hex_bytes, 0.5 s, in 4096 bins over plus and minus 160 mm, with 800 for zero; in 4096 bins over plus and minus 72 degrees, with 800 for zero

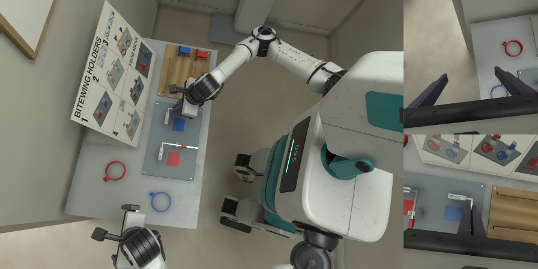R 5 917 365, -34 94 7, 12 -3 99, 3. L -148 826 -70, -34 94 4, 11 0 99, 128. Base. Camera 960, 11 95 28, 99 -11 0

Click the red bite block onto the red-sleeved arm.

8097FF7E28037FB806E02800800800800800800000800800800
